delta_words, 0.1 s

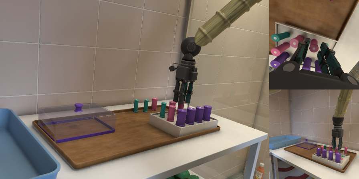R 242 255 1092, -1 100 1, 77 0 63, 35. Camera 372, 2 21 98, 99 -11 0

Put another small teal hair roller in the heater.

R left 12 up 26 away 8 tipaway 0
